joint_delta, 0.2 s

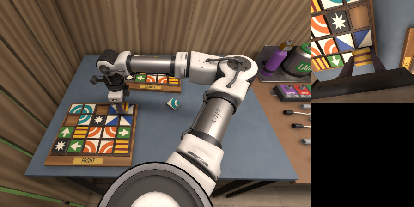R joints 39 97 -93 119 -86 85 -12, 641 145 74, 0 0 -100, 100 2 0, 49. Torso joints 630. Base. Head 0 52. Camera 245 0 594, 62 0 -79, 0 -100 0

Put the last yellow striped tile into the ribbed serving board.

R414498495448498497539490 B500500500
